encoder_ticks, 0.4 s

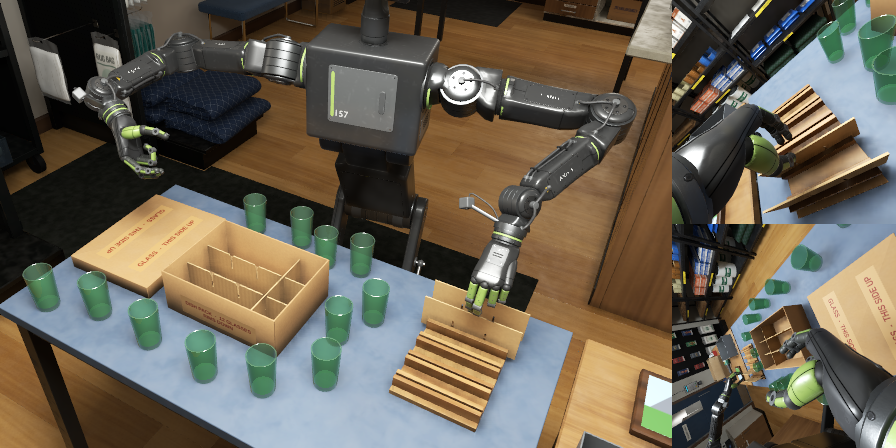R joints 122 105 -122 96 -38 74 -123, 372 -391 295, 2 100 1, 57 -1 -82, 64, tips 15 7 125, 24 86 125, 6 86 125, -10 40 66, -22 39 59. L joints 47 91 -69 124 51 -37 41, 415 358 128, 4 0 -100, -98 19 -4, 20, tips 15 -30 125, 23 -64 125, 6 -64 125, -10 -40 66, -21 -39 59. Torso joints 464. Base. Camera 1361 344 981, -77 -24 -60, -32 95 3
3435,3243,660,3139,1615,2893,647,64,15,7,125,24,86,125,6,86,125,-10,40,66,-22,39,59,2586,3087,1258,3464,2625,1626,2516,20,15,-30,125,23,-64,125,6,-64,125,-10,-40,66,-21,-39,59,464,0,0,2048

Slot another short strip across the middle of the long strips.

3435,3243,660,3140,1614,2893,649,64,15,7,125,24,86,125,6,87,125,-10,40,66,-21,39,59,2556,3066,1241,3446,2557,1656,2561,10,15,-36,125,23,-60,125,6,-59,125,-10,-40,66,-21,-39,59,464,0,0,2048
